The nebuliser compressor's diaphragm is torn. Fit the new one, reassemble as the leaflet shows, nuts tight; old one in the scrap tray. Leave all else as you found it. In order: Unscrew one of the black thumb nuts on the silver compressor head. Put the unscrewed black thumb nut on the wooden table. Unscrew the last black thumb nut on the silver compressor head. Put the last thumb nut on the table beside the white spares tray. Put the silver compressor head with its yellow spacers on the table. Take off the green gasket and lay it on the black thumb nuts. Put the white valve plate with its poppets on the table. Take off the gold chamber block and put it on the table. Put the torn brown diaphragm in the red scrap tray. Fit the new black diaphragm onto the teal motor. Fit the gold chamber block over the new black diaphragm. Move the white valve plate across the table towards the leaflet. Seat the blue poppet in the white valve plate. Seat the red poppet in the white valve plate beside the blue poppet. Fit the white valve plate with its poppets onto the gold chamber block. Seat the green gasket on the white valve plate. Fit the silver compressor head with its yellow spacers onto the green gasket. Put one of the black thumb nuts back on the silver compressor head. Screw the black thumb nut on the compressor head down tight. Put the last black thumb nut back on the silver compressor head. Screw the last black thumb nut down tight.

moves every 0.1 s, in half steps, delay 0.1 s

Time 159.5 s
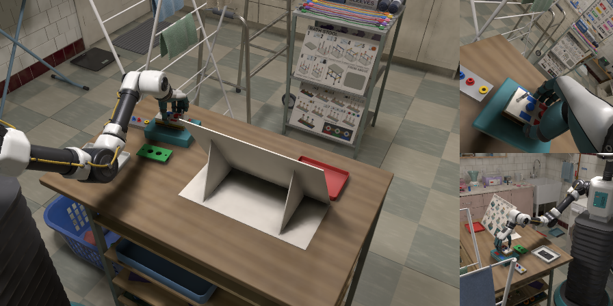C541 R446727565500600500536500593051t515514625i521579626m504579625r487579621l472581609e405702473

Rt501513498i500494499m500497499
Rt501521496i500491498m500495498r500498500
Rt501521496i500490499r500498500
Rt501523496i500488499m500493499r500497500l500498500
Rt501522496i500488498
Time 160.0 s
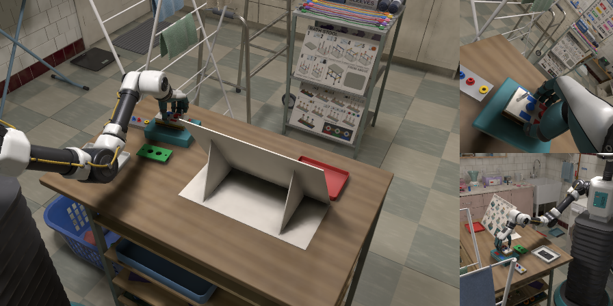C541 R446727565500600500536500593047t515516624i521578625m504578625r487578622l472576609e405702473

Rt501521496
Rt500517497i500491498m500494499
Rt500513498i500493499m500496499r500498500
R498494498t499510499i500495500m500497500
R498484498t499510499
R498472498
R498458498m500496499
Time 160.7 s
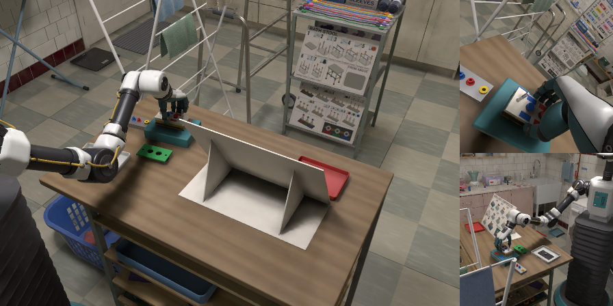C541 R446726565500600500536500593048t515515624i521578626m504578626r487578622l472574609e405702474

R498448498
R498442498t500509499i500496499m500497499
R496442498
R492446499
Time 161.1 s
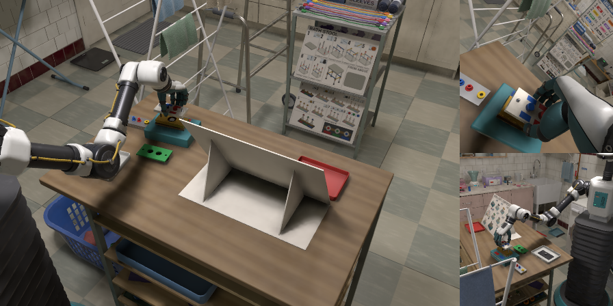C541 R447717565500600500536499593048t515515625i521578626m504578626r487577622l472574609e406699475

R484450497t500512498i500494499m500496499
R457468489498500500500t500516497i499492499m500495499r501497499
R428486484t500517497
R402508480t500517497i500491499
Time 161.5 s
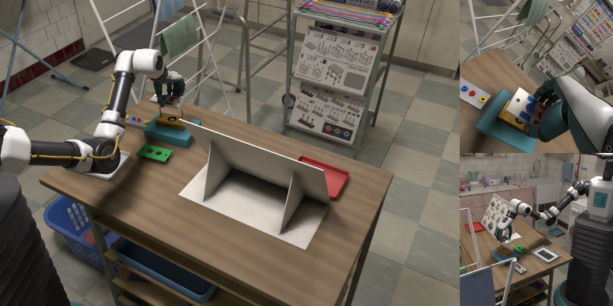C541 R443708564500600500536500593048t515515624i521578625m504578625r487577622l472574609e405698478

R388524477
R388544477t500516498i500492499r500498500
R398560478t500515498
R406574479t500514498i500493499
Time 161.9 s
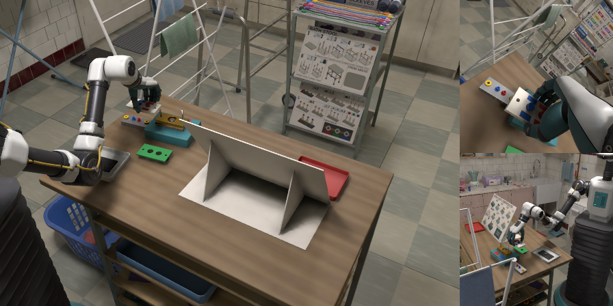C541 R422713560500600500536500593047t515515624i521578625m504578625r488577621l472574609e391708475

R414582483t500513498
R433584485500500500500
R455578489i500494499m500496499
R477548494
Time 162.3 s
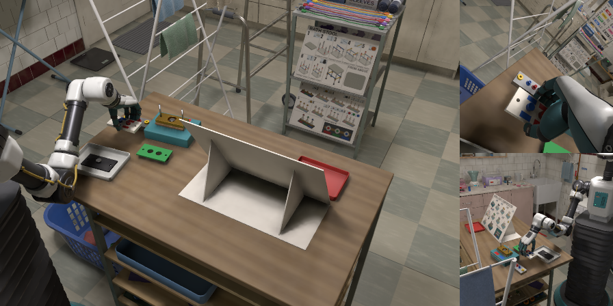C541 R405730557500600500536500593048t515515624i521578625m504578625r488577622l472574609e374717467

R492516497
R498498498502500500500
Rt500515498i500492499m501495499
Rt500516498
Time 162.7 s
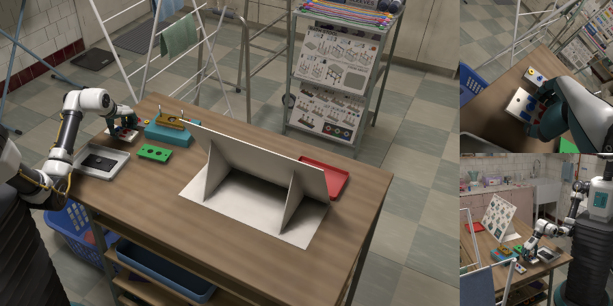C541 R402737557500600500536500593048t515515624i521578625m504578625r488577622l472574609e371719464

R498504500500498498500
R498520500498496494500m500495499
R498532498495496492500
R498530498t500514498i499493500
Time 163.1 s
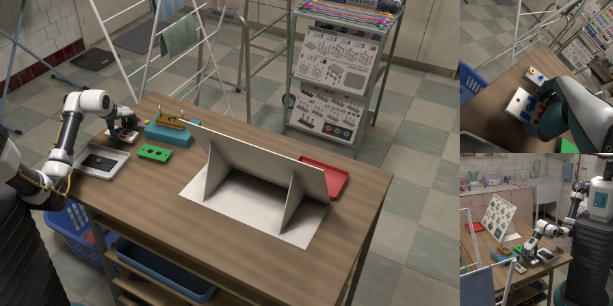C541 R402739557502600500535500594047t515515624i521578625m505578625r488577622l472574609e370719464

R498518498t500507500i500496500m500498500r500499500
R498508498t500501500i501500500m501500500r500500501
Rt500498500i500502500m500502500r500502500l500502500
Rt500496500i500505500m500504500r500504500l500505500
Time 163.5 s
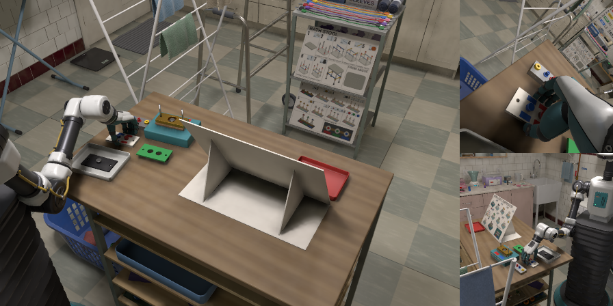C541 R403743557504600499534500594049t515514625i521578625m505578626r488578622l472574609e369720463

Rt500493500i500508500m500507500r500508499l500513500
Ri500509500
Rt500497500i500508500m500503500
Ri500506500m499501500r500501500
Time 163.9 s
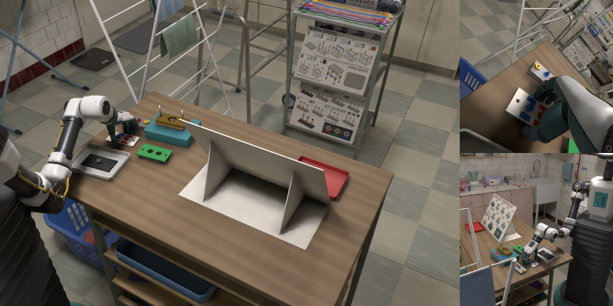C541 R402744557504600499534500594062t515508625i521584625m505585626r488585622l472586610e369720463

Rt500501500
hold
Ri500498500
Ri500497500
Rt500502500i500498500m500499500
R498496498t501512499i500494500m500497499
R498486498t501523497i499489500m500494499
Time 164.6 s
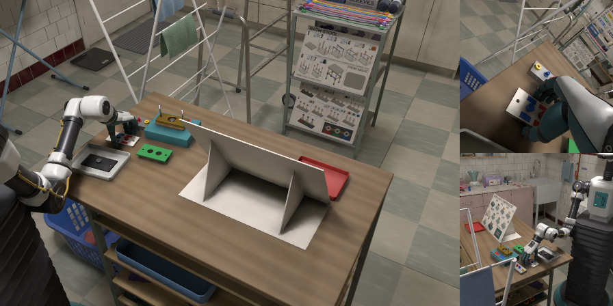C541 R402744557504600499534500594063t515508625i521588625m504585625r488586621l472588609e369720463

R498470498t502526495i499485499m500492499r500499500l500499500
R502440500502500502500t501514498i500491500m500492500r500491500l500493500
R508416501502500506500t500504500i500494500r500489500l500490500
R529402506t499495501i500499500m500495500
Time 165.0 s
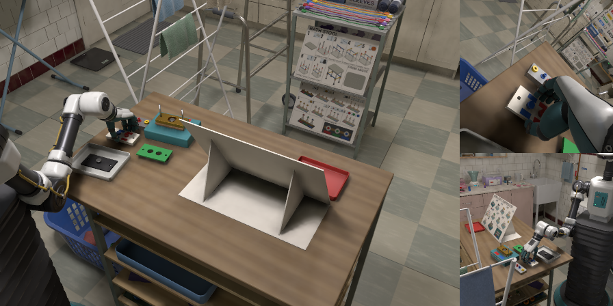C541 R403738557503600499534500594047t516520624i521583625m504582625r488583622l473585610e370719464

R547402508500500504500t499487501m500504500r500504500l500504500
R561406511t499486501i500506500m500508501r500509500l500509500
R569414513500502502500m500507500
R579434514
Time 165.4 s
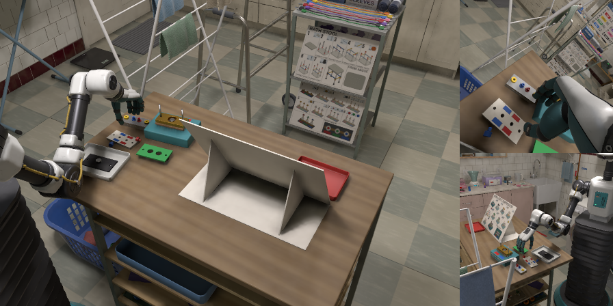C541 R411719558500600500534500594053t515514625i521582625m504581625r488581622l472584610e381713472

R592454517
R602474518
R606488520502502500500
R596498517
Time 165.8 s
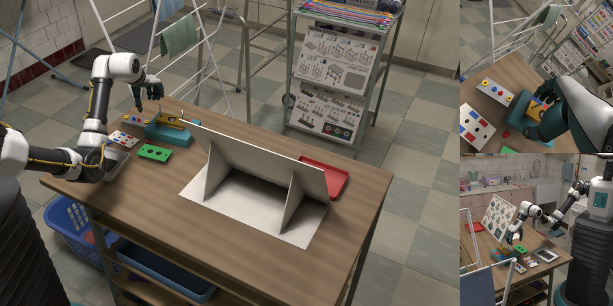C541 R430710562500600499535501594060t515510625i521584625m504585625r488585622l472587609e398703477

R577502514502502498500
R543500509
R514498501
R498496498
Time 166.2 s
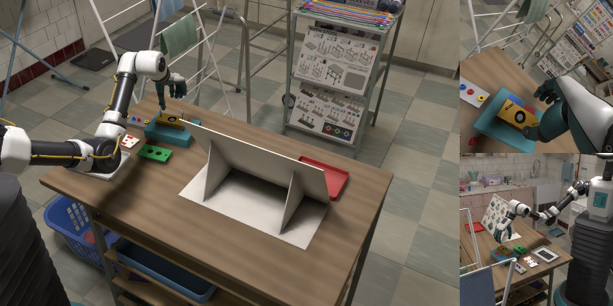C541 R446710565500600500536500593060t515510625i521584625m504585625r488585622l472587609e407697478

hold
hold
R498526498
R498556500
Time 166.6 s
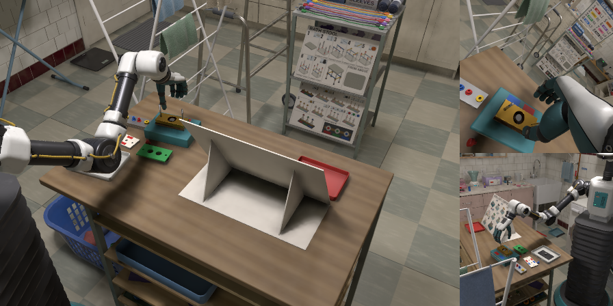C541 R447710565500600500536500593060t515510625i521584625m504585625r488585622l472587609e407697478

R496576498
R498574498
R498556498
R498534498
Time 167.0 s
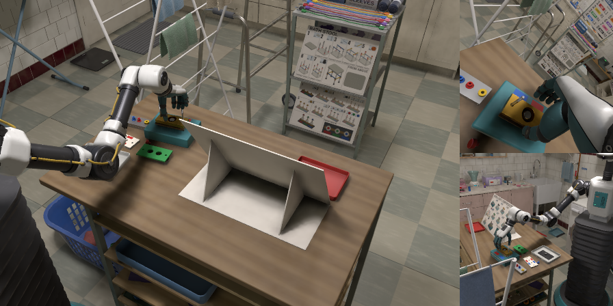C541 R447724565500600500536500593060t515510625i521584625m504585625r488585622l472587609e405701474

hold
R498502496
R498496498
Rt500510500i500490500m500489500r500490500l500489500
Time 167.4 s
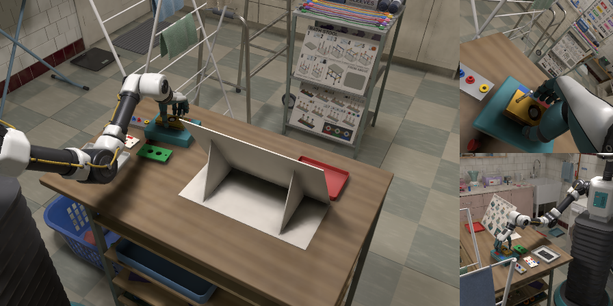C541 R447729565500600500536500593060t515510625i521584625m504585625r488585622l472587609e404702473

Rt500505500i500497500m500499500r500494500l500494500
R498498498i500497500m500497500l500499499
Rt500501500i500499500m500499500r500494500l500496499
Rt501509498i500493499m500495499r500496500l500496500
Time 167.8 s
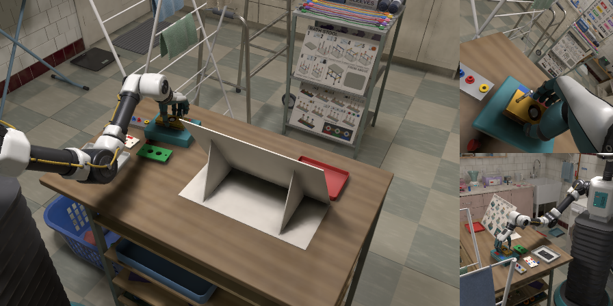C541 R447729565500600500536500593050t515515625i521579626m504580625r488578622l473581609e404702473

Rt501517497i500490499m500494499l500496500
Rt502521495i500489498m500494499r500497499l500497500
Rt501519496
Rt502520496i500488498m500494499l500496500
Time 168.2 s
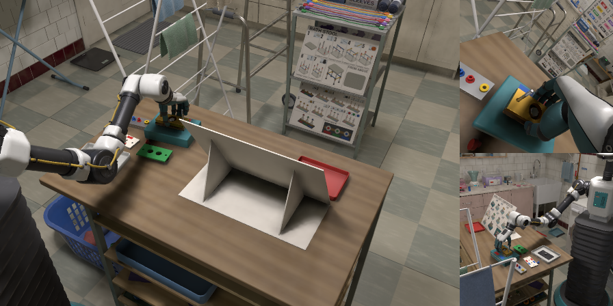C541 R447730565500600500536500593041t515519624i521575625m504576625r487575621l473575609e404703473

hold
hold
Rt502521496
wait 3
R498494498t501519496i499490498
Rt501517496m500496499
Rt501516497i500491499r500497500
R498494498
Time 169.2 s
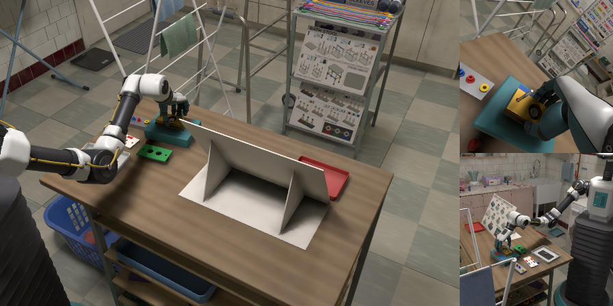C541 R447729565500600500536500593041t515519624i521574625m504575625r487575621l473572609e404703473

Rt501518496i500490498
hold
R498494498t501516497i499491498
R498486498
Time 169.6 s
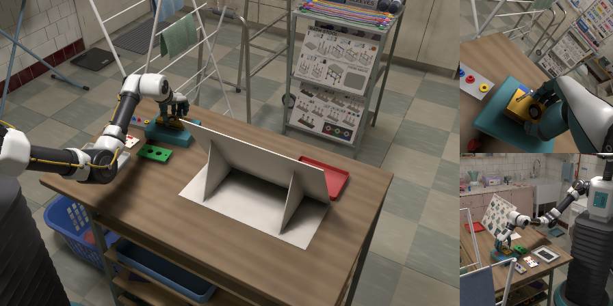C541 R447729565500600500536500593041t515518624i521574625m504575625r487575622l473572609e404703473

R498474498t501518496i500490498
R498460498t501519496m500495499r500497499
R498448498t501520496i500489498
R498442498
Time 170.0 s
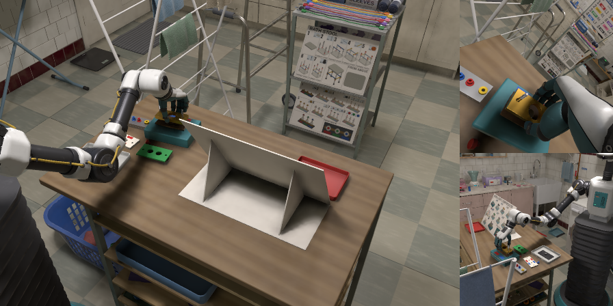C541 R447724565500600500536500593041t515518624i521574625m504575625r487574621l473572609e405702474

R498444498
R496444498t501518496i500490498
R496446498
R496448494
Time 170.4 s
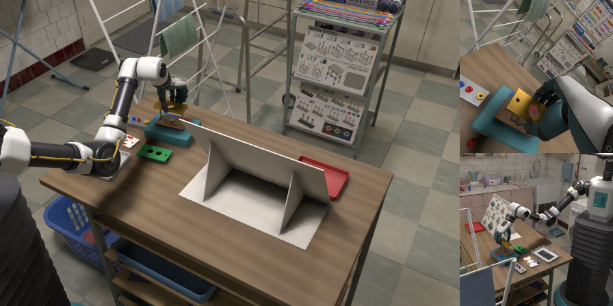C541 R446714565500600500536500593041t515518624i521574625m504575625r487574621l473572609e406699476

R493458483
R482484453500504500500
R474514424500508500500
R468536404498508500500
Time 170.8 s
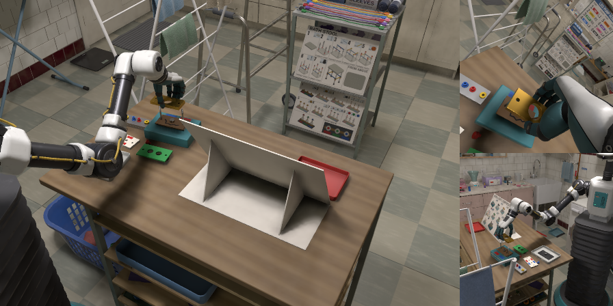C541 R444709559500600500538500593041t516519624i521574625m504575625r487574621l473572609e408699474

R466546398498508500500
R464552397500508500500
R462554397500510502500
R462554397500510502500
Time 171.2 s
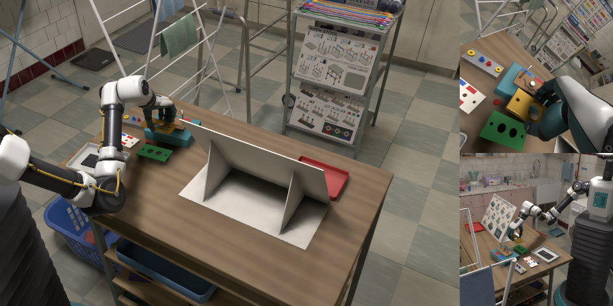C541 R438719539501600501543499590041t516519624i521574625m504575625r487574621l473572609e413709451

R464554399498508500500
R464554397498508500500
R464550403500508502500
R470542420500506502500t499518496r501498500
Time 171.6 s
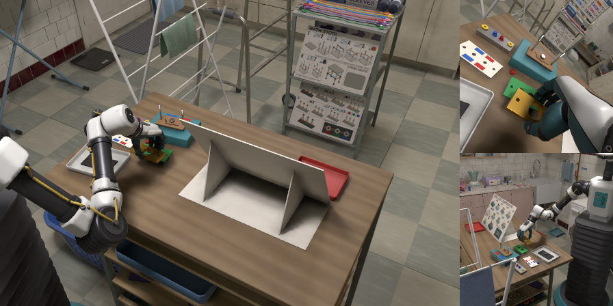C541 R430730518501600500549499587041t516519624i521574625m504575625r487574621l473572609e419709423

R478530444500504500500
R486514471
R493504491498502500500
hold
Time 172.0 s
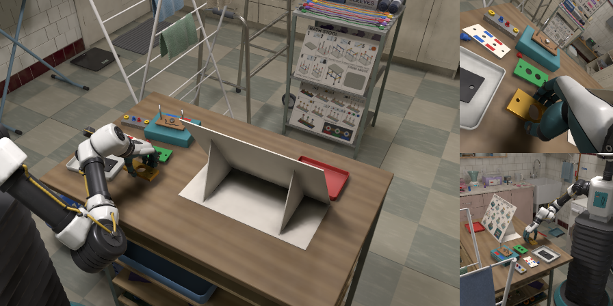C541 R427736507501600501551499586041t515519624i521574625m504575625r488575622l473572609e422703407

hold
hold
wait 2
R498498504
R498500504t501517497m501495499
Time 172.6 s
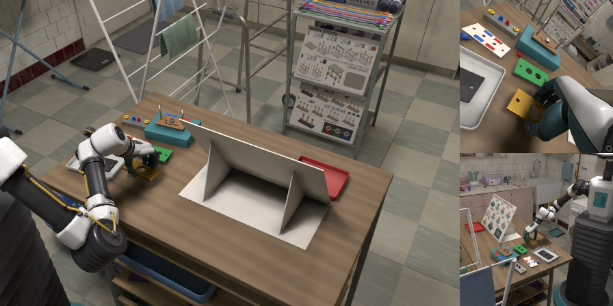C541 R427736508500600500552500586041t515519624i521574625m504575625r488575622l473572609e422703407

hold
hold
hold
R496514500
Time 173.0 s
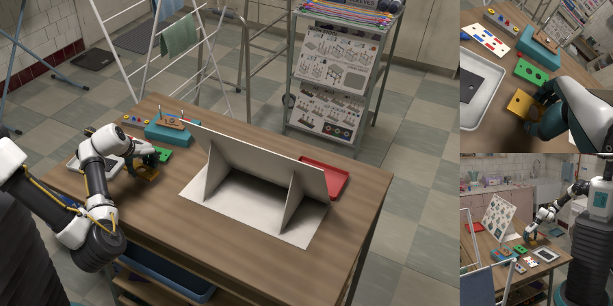C541 R427736508500600500552500586041t515518624i521574625m504575625r488575622l473572609e421704408

R496530500
R496534500500498498500
R496528502t500513498i499493499m500497499r500498500
R498516502t500504500i500498500m500499500r500499500
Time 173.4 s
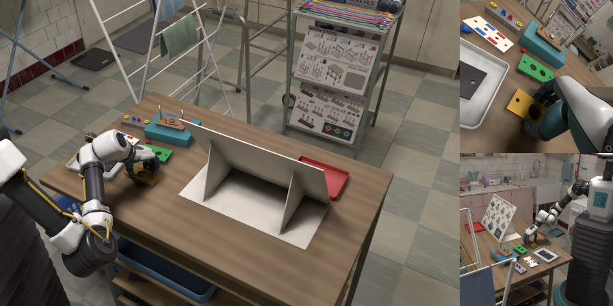C541 R427742508501600500551499586041t515518624i521574625m504575625r488575622l473572609e416708407

R498506500t500499500i500501500m500501500r500501500l500501500
Rt500497500i500503500m500503500r500503500l500504500
Rt500495500i500505500m500505500r500506500l500506500
Rt500493500i500507500m500507500r500507500l500511500
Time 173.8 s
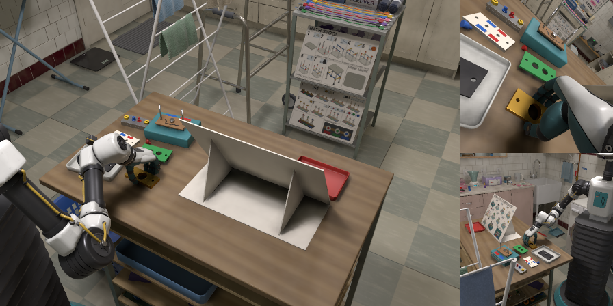C541 R427744508501600500551499586046t515516624i521577625m504577625r488577622l473575609e414710407

Rt500493500i500505500m500504500
Ri500502500
R498498502t500497500
hold
Rt500500499
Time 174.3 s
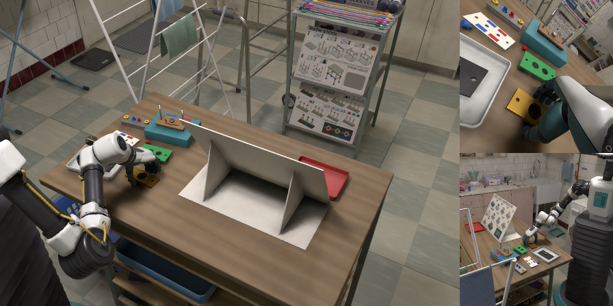C541 R427744508501600500551499586058t515509624i521582625m504582625r488583622l473584609e414710407

Rt500502500
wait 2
R498484500t500501500i500501500
R498466504t500495500i500507500m500506500r500506500l500506500
R506446526500498502500i500506500l500504500
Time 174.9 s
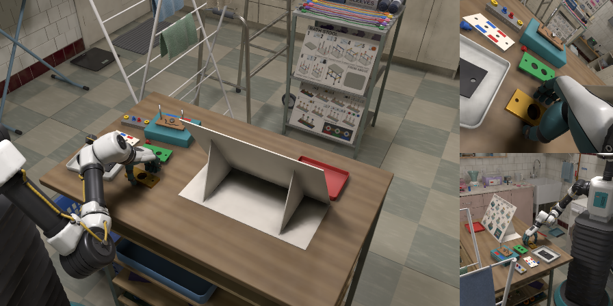C541 R427742508501600500551499586057t515511624i521583625m504582625r488583622l473585609e414709407

R514432551500496502500
R524426578500494500500l500501500
R527430594498492500500
R528432602498492500500
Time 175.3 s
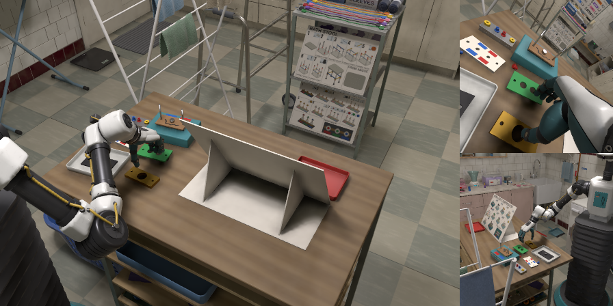C541 R431729519500600500548500588067t515506624i521588625m504588625r488589622l473587610e420707418

R530432604500492500500
R530432604502492500500
R532434602502490498500
R532446604502490498500
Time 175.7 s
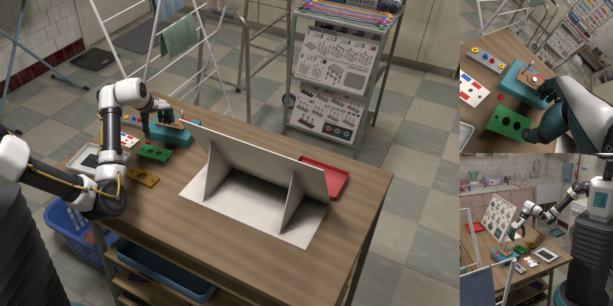C541 R438716540499600500543501590068t515505624i521588625m504588625r488589622l473589609e414709447

R532462604502492500500
R532482598505492508500
R528494580507494513500
R518500545507498511500
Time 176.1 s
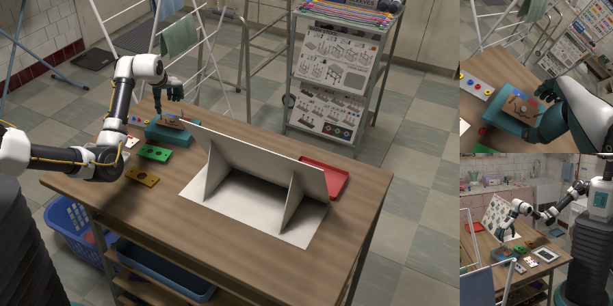C541 R445710561495600500536501593068t515505624i521588625m504588625r488589622l473589609e409700472

hold
R500498498
R498496496502500498500
hold
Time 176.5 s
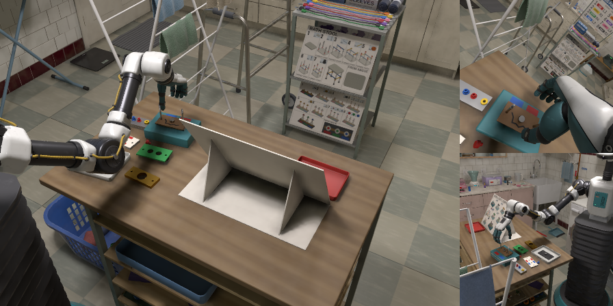C541 R446710565491600503536501593068t515505624i521588625m504588625r488589622l473589609e410696476

R498498498
R500516498
R500548498
R498578496
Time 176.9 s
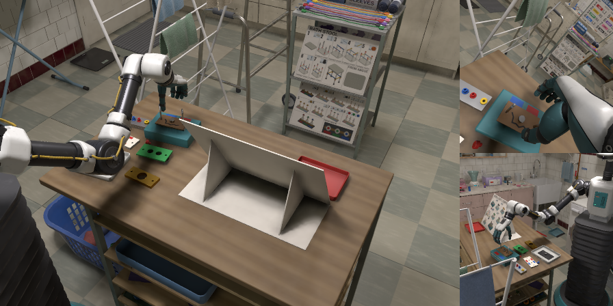C541 R446713565492600503536500593068t515505624i521588625m504588625r488589622l473589609e410696476

R498594498
R498582498
R496556498
R498530496
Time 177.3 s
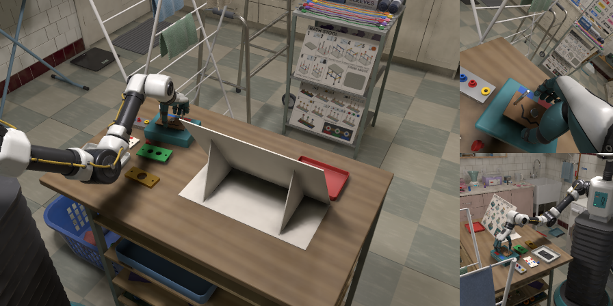C541 R446730565492600503536500593068t515505624i521588625m504588625r488589622l473589609e407701472

hold
hold
R498500498m499501501
Rt500512500i500488500m499489501r500488500l500490500
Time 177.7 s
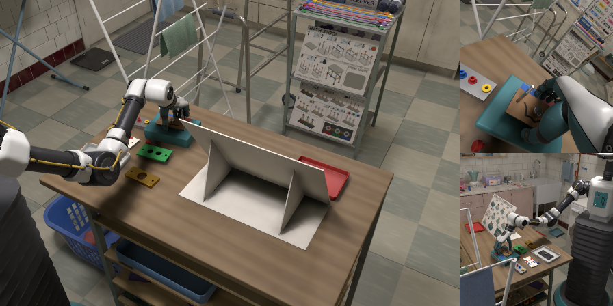C541 R446733565492600504536499593068t515505624i521588625m505588625r488589622l473589609e406703471

Rt500505500i500498500m500499500r500494500l500495500
Rt500509500i500497500m500497500r500495500l500496499
Rt501511499i500497500m500498500r500499500l500500499
Rt500512499l500499500
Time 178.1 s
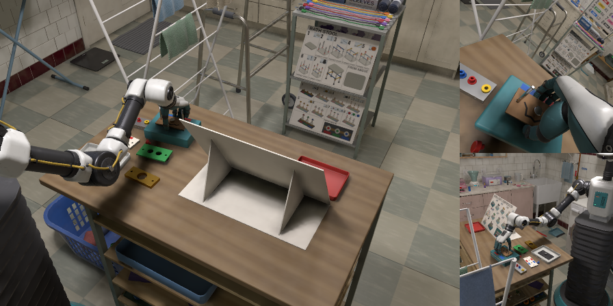C541 R446733565492600504536499593056t515512624i521583626m504584625r488581622l473583609e406703471

Rt500513499i500494500m500495500r500496500l500497500
Ri500494500m500494500r500495500l500496500
Rt501513498i500494499m500494500r500498499l500496500
Rt501513498i500494499r500498499l500497500
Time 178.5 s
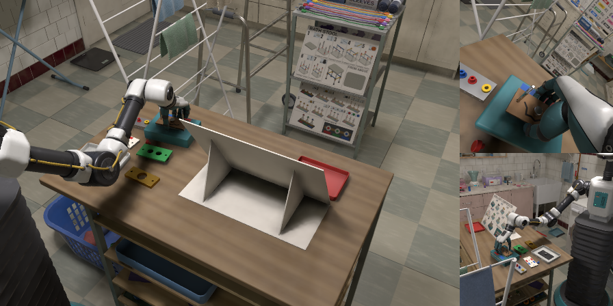C541 R446733565492600504536499593050t515515625i521579626m504580625r488579622l473579609e406703471

Rm500498500
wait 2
R498490498
R498476498
R498458500t501513498i500493499m500496500l500498500
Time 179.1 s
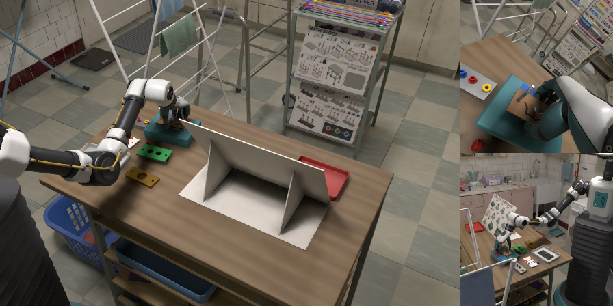C541 R446732565492600503536500593047t515517624i521578625m504579625r488579621l473577609e406703471

R498444498
R498436498
R498436500r500498500
R498440500
